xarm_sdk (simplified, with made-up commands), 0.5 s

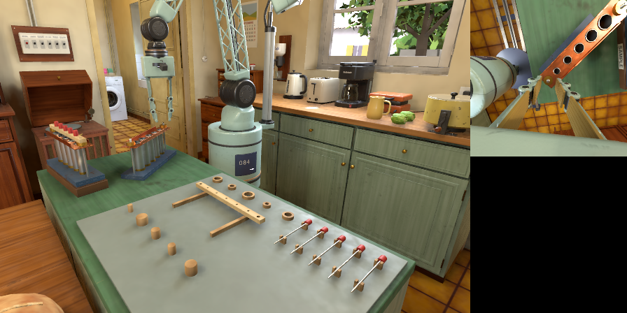R 112 -401 180, 0 0 -100, -3 -100 0, 40. Base. Camera 1318 -637 426, -85 41 -34, 44 90 0
arm.set_servo_cartesian([111.6, -401.0, 180.1, -180.0, 0.0, -1.8])
arm.set_gripper_position(193)
base.move(0.0, 0.0, 0.0)

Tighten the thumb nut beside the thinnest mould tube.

arm.set_servo_cartesian([112.7, -398.7, 158.6, -179.9, 0.1, -1.9])
base.move(0.0, 0.1, 0.0)
